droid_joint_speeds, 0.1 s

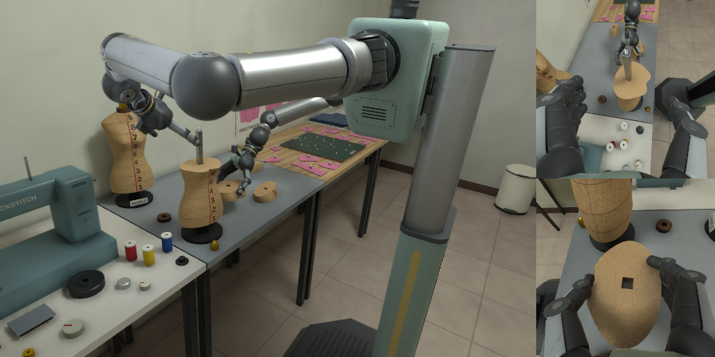R joints 55 28 -83 73 -37 13 125, 563 29 98, 6 76 -65, 100 -3 5, 90, tips 0 -54 145, 23 38 147, 0 54 146, -23 52 147. L joints 76 75 -72 96 -66 38 119, 526 309 374, 12 -74 -66, -99 -4 -13, 116, tips 0 68 145, 23 -67 146, 0 -66 147, -23 -67 146. Torso joints 820. Base. Camera -169 980 674, 46 -78 -41, -85 -53 5

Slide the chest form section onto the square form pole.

[0.25, 0.22, 0.15, 0.51, -0.22, -0.24, 0.43, 0.41, 0.000, 0.000, 0.000, 0.000, 0.000, 0.000, 0.000, 0.000, 0.000, 0.000, 0.000, 0.000, -0.02, 0.00, -0.01, -0.01, 0.03, -0.01, -0.01, 0.08, 0.000, 0.000, 0.000, 0.000, 0.000, 0.000, 0.000, 0.000, 0.000, 0.000, 0.000, 0.000, 0.013, 0.000, 0.000, 0.00]
